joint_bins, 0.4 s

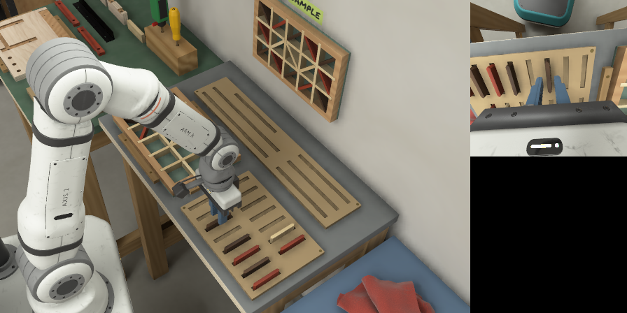R joints -14 12 134 0 34 -1, 407 88 35, 0 0 -100, -26 96 0, 20. Torso joints 480. Camera 196 -602 1049, 23 62 -75, 94 -34 0

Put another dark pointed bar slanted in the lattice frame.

128 135 131 128 118 128 46 128
